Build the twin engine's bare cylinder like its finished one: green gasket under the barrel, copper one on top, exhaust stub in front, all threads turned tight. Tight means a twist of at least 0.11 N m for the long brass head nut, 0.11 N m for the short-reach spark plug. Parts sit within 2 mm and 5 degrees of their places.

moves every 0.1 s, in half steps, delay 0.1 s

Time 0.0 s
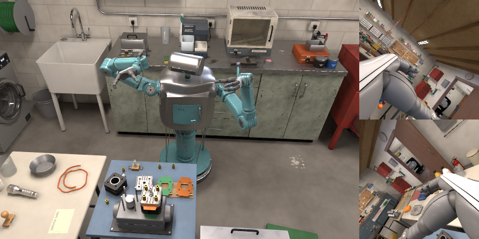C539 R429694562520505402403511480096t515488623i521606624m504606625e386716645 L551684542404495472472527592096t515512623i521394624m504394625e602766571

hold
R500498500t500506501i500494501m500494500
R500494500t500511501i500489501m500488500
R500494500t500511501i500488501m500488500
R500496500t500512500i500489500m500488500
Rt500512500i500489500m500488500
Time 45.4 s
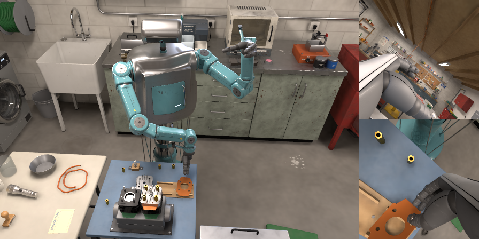C539 R508808505492570429509571570018t515530624i521563625m504563626e447733522 L554623502420495440441527577096t515512623i521394624m504394625e584704565

R500536498
R500524500
R500512500
R500504498
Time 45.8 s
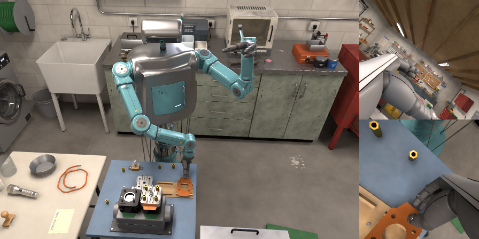C539 R508814505492571430509571570017t515530624i521563625m505562625e448735524 L554623502420495440441527577096t515512623i521394624m504394625e584704565

R498502494
R497502488500500500500m499503501
R497502482m499504501
R497502478
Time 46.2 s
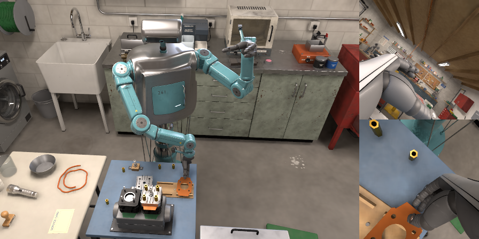C539 R507814504492571430509570570017t515530624i521563625m504561625e448735524 L554623502420495440441527576096t515512623i521394624m504394625e584704565

R497502478m500505501
R497504484
R497504492m500505501
hold
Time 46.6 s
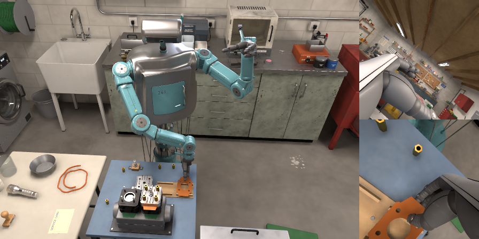C539 R507814501493571430509570571018t515530624i521563625m504562624e448735524 L554623502420495440441527576096t515512623i521394624m504394625e584704565

Rt500505500i500496500m500498501
hold
Rt500505500i500495500m500497501
Rt500505500i500495500m500496500
Rt500505500i500495500m500496500
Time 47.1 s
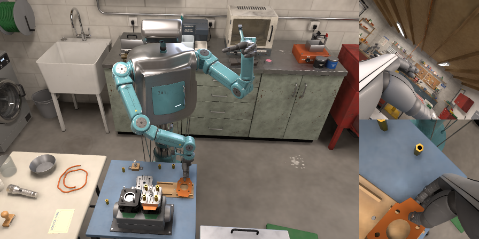C539 R507815500492571430509571570009t515536625i521559626m504558625e448735524 L554623502420495440441527577096t515512623i521394624m504394625e584704565

Rt500503500i501500500m500495500
Rt500502499i500498499m500500499
Rt501512496i499491497m500498498
Rt502521492i499485495m501495497
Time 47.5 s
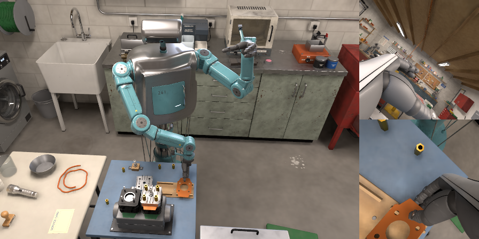C539 R507815500492571430509571570004t515538625i521557625m504556625e448735524 L554623502420495440441527577096t515512623i521394624m504394625e584704565

Rt503526488i499482492m501492496
Rt503524489
Rm500492496
Ri498484493
hold
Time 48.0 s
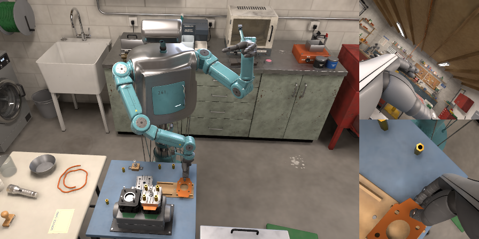C539 R507815500492570429509571569000t515540624i522555625m504555624e448735524 L554623502420495440441527577096t515512623i521394624m504394625e584704565

hold
R500494502496500502500
R500488502488500501500
R500480502480498503500
R500474504474500502500
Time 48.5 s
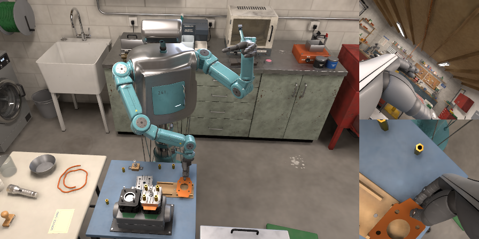C539 R507813500492565424508576565000t515541623i522554625m504555624e448734523 L554623502420495440441527577096t515512623i521394624m504394625e584704565

R502470504470500504500
R502470502468500504500
R500468502468500504500
R500468502468500504500
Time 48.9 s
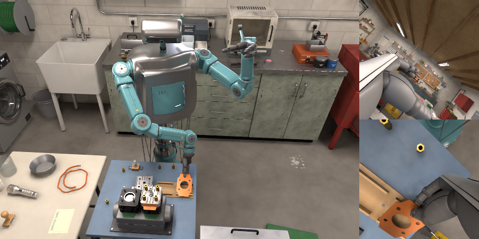C539 R507806500490546412506589546000t515542623i522552624m504554624e450734524 L554623502420495440441527577096t515512623i521394624m504394625e584704565

R500468502466500504500e511512517
R502470502466500504500e506520522
R500472502470500504500e506522524
R500474502472500504500e505520522
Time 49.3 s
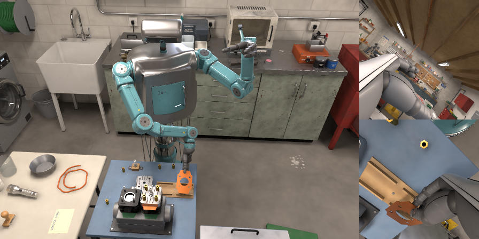C539 R507798500489524403503597524000t515542623i522552624m504554623e451737527 L554623502420495440441527577096t515512623i521394624m504394625e584704565

R500480502478500503500e505516520
R500488502484500501500e503512514
R500494500
hold
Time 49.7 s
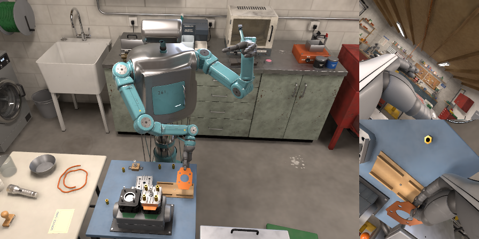C539 R507794501489510401502600510000t515542623i522552624m504554623e452739530 L554623502420495440441527577096t515512623i521394624m504394625e584704565

R500498500498500500500
R500500500
hold
R500496500
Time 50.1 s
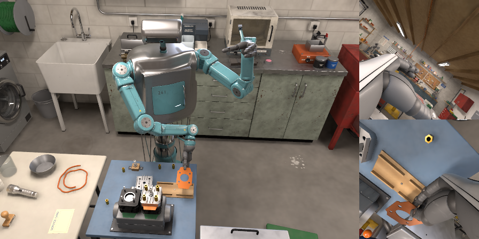C539 R507794500489509401502600509000t515542623i522552624m504554623e452739530 L554623502420495440441527577096t515512623i521394624m504394625e584704565

R496476498e486504497
R490452493e477502486
R479428487498500500500
R471410480496500500500
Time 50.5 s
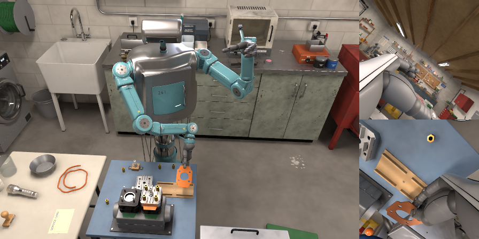C539 R506787500489509401502600509000t515542623i522552624m504554623e448739527 L554623502420495440441527577096t515512623i521394624m504394625e584704565

R468400476494500500500e467458448
R464400475494500500500t504522490e469454450
R458404471494500500500
R448412464492500499500
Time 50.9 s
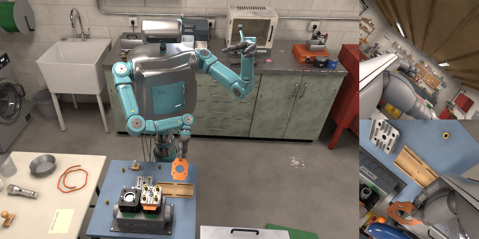C539 R498766495490506401502600506000t515542623i522552624m504554623e440730517 L554623502420495440441527577096t515512623i521394624m504394625e584704565

R435428456492500499500
R421448447492500499500
R414470440492502499500
R410488440492500499500
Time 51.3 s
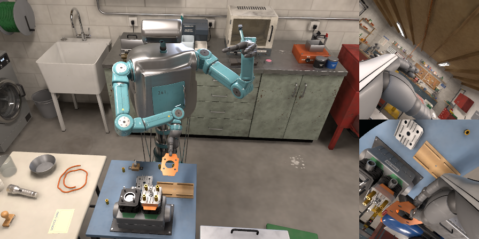C539 R484752485491501400503600501000t516542623i522552624m504554623e423723510 L554623502420495440441527577096t515512623i521394624m504394625e584704565

R408498440494500500500
R408500438494500500500
R408500438492500499500
R408502438
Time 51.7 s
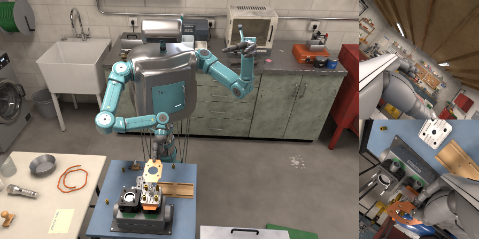C539 R464751472491497400503600496000t516542623i522552624m504554623e401717510 L554623502420495440441527577096t515512623i521394624m504394625e584704565

R408508440494500498500
R412516442494500498500
R433540455496500500500
R456560471
